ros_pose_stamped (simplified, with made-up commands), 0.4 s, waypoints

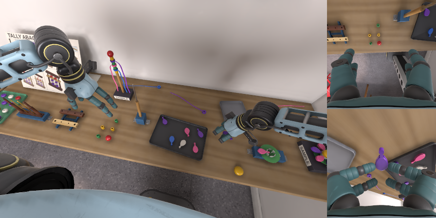R 458 -160 74, 19 25 -95, -79 61 0, 21, tips 19 -18 108, 19 19 108, -19 16 108, -19 -16 108. L 347 323 244, 0 0 -100, 0 -100 0, 112, tips 19 66 131, 19 -66 131, -19 -66 131, -19 66 131. Base. Camera 123 18 643, 55 14 -82, 24 -97 0
right_pose: {position: {x: 0.4578, y: -0.1604, z: 0.0741}, orientation: {x: -0.435, y: 0.886, z: 0.071, w: 0.144}}
right_gripper: {position: 0.0207}
right_thumb: {thumb_x: 0.0186, thumb_y: -0.0180, thumb_z: 0.1084}
right_index: {index_x: 0.0186, index_y: 0.0190, index_z: 0.1084}
right_middle: {middle_x: -0.0186, middle_y: 0.0161, middle_z: 0.1081}
right_ring: {ring_x: -0.0186, ring_y: -0.0160, ring_z: 0.1081}
left_pose: {position: {x: 0.3475, y: 0.3229, z: 0.2435}, orientation: {x: 1.000, y: 0.000, z: -0.001, w: 0.001}}
left_gripper: {position: 0.1117}
left_thumb: {thumb_x: 0.0186, thumb_y: 0.0661, thumb_z: 0.1310}
left_index: {index_x: 0.0186, index_y: -0.0661, index_z: 0.1310}
left_middle: {middle_x: -0.0186, middle_y: -0.0661, middle_z: 0.1310}
left_ring: {ring_x: -0.0186, ring_y: 0.0662, ring_z: 0.1310}
base: {forward: 0.0000, left: 0.0000, turn_left: 0.000}

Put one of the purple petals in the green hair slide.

right_pose: {position: {x: 0.4743, y: -0.3120, z: 0.0617}, orientation: {x: -0.316, y: 0.936, z: 0.049, w: 0.149}}
right_gripper: {position: 0.0183}
right_thumb: {thumb_x: 0.0186, thumb_y: -0.0170, thumb_z: 0.1080}
right_index: {index_x: 0.0186, index_y: 0.0174, index_z: 0.1078}
right_middle: {middle_x: -0.0186, middle_y: 0.0158, middle_z: 0.1080}
right_ring: {ring_x: -0.0186, ring_y: -0.0158, ring_z: 0.1080}
left_pose: {position: {x: 0.3474, y: 0.3226, z: 0.2437}, orientation: {x: 1.000, y: 0.000, z: -0.001, w: 0.001}}
base: {forward: -0.0001, left: 0.0000, turn_left: 0.000}
